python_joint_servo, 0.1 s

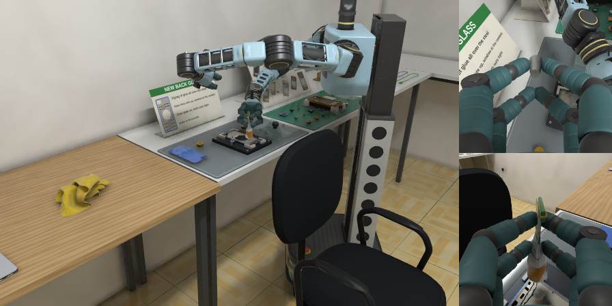R joints 59 10 -89 85 133 -13 15, 400 252 120, 0 98 -17, 100 0 0, 0, tips 19 -4 129, 19 9 129, -19 12 129, -19 -10 129. L joints 107 34 -130 51 1 91 157, 553 172 240, -24 -84 -48, -94 33 -11, 10, tips 18 13 130, 19 -13 131, -19 -6 131, -19 5 131. Torso joints 663. Base. Camera 301 1733 685, 11 -90 -43, -99 -12 0
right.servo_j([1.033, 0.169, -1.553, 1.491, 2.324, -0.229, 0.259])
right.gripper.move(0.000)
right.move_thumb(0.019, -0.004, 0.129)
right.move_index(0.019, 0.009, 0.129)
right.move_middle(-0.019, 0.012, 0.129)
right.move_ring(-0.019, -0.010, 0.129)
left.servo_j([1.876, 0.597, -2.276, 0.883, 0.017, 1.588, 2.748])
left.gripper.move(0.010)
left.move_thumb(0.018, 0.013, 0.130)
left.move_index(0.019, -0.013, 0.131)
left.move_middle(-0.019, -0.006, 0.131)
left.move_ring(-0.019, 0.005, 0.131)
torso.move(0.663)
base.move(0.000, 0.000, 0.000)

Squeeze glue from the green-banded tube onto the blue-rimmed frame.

right.servo_j([1.031, 0.159, -1.546, 1.475, 2.321, -0.237, 0.251])
right.move_thumb(0.019, 0.013, 0.119)
right.move_index(0.019, -0.021, 0.109)
right.move_middle(-0.020, -0.018, 0.110)
right.move_ring(-0.019, 0.020, 0.109)
left.gripper.move(0.000)
left.move_thumb(0.018, 0.005, 0.127)
left.move_index(0.019, -0.001, 0.125)
left.move_middle(-0.019, 0.009, 0.124)
left.move_ring(-0.019, -0.010, 0.123)
